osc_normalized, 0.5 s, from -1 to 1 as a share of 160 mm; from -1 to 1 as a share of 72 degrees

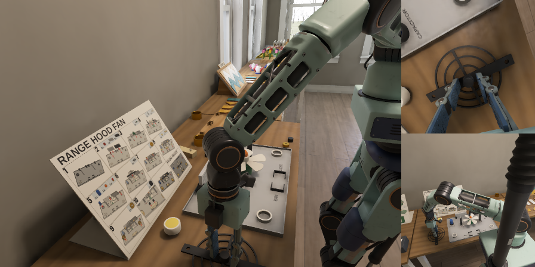R 390 472 27, 0 0 -100, -98 19 0, 40. Base. Camera 269 857 535, 35 -83 -44, -93 -37 -5

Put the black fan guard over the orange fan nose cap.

[0.000, 0.000, 0.000, -0.004, 0.001, 0.000, 0.82, 0.000, 0.000, 0.000]
